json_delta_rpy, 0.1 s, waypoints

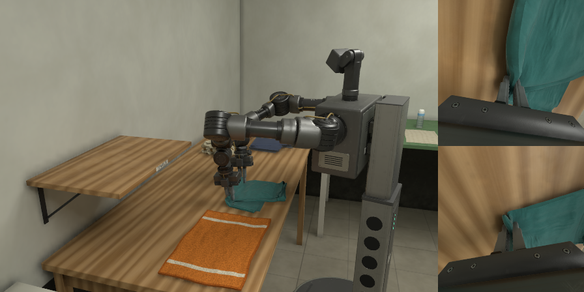R 524 38 19, -18 18 -97, -96 -27 13, 8. L 474 236 20, -10 -14 -99, -96 -23 13, 9. Base. Camera -342 1556 765, 53 -79 -31, -84 -55 -2

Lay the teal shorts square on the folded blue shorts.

{"right": {"position": {"x": -1.0, "y": -0.3, "z": -6.2}, "rotation": {"roll": -0.4, "pitch": -0.2, "yaw": 0.1}, "grip": 0.05}, "left": {"position": {"x": -3.0, "y": 2.5, "z": -8.2}, "rotation": {"roll": 0.2, "pitch": -0.1, "yaw": -0.2}, "grip": 0.04}}
